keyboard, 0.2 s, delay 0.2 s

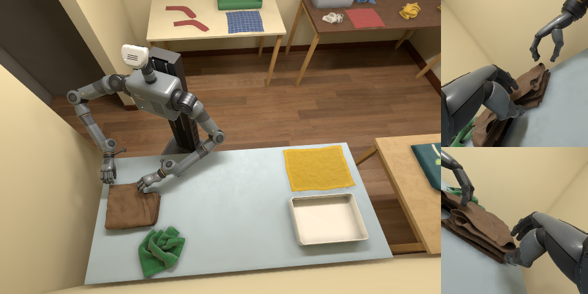R -678 1257 438, 6 76 -65, 8 -65 -76, 41, tips 17 18 123, 26 76 124, 6 76 125, -15 76 121. L -485 1276 399, -55 76 -36, 64 66 41, 39, tips 17 -19 124, 26 -75 125, 6 -75 125, -15 -75 121. Base. Camera 1329, 0 88 47, 100 0 0

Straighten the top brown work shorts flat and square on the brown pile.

L> a3 s1
